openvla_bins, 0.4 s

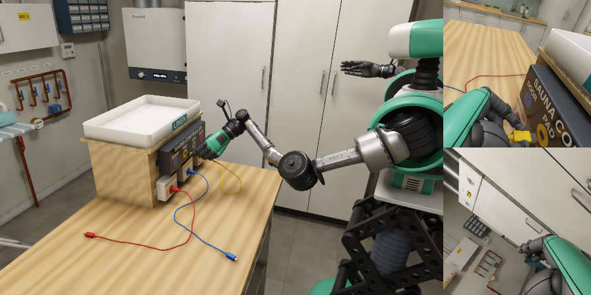R 596 -385 1443, -100 1 -2, -2 -41 91, 96, tips 15 -12 123, 21 106 124, 4 106 125, -13 107 122, -28 104 102. L -99 22 1134, -74 47 47, 28 -42 86, 5, tips 14 -31 124, 18 -57 126, 7 -45 62, -10 -43 56, -22 -42 51. Base. Camera 1540, 1 -90 -43

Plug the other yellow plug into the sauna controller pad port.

128 128 128 128 128 128 255 128 128 128 128 128 128 128 128 128 128 128 128 128 128 128 130 128 129 142 111 150 0 129 128 128 128 128 128 128 128 128 128 128 128 128 128 128 128 128 128
